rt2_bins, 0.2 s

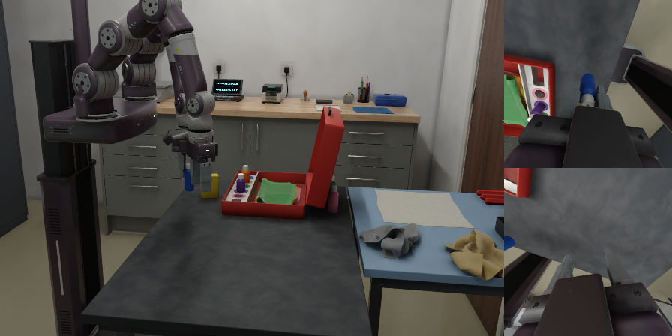R 394 -306 170, -1 1 -100, 56 -83 -1, 61. L 314 -113 139, 1 -1 -100, -100 2 -1, 30. Base. Camera 668 -1562 586, -10 96 -28, 99 11 1

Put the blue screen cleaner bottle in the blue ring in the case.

0 128 128 128 128 128 128 90 135 142 141 128 128 128 183 128 128 128
